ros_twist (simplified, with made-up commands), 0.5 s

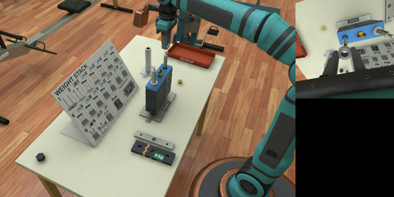R 562 240 320, 0 0 -100, -69 72 0, 30. Base. Camera -282 629 914, 67 -24 -71, -34 -94 0

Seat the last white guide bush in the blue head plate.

twist: {linear: {x: -0.002, y: -0.001, z: -0.027}, angular: {x: 0.01, y: 0.00, z: 0.02}}
gripper: {position: 0.020}
cmd_vel: {linear: {x: 0.000, y: 0.000}, angular: {z: 0.000}}
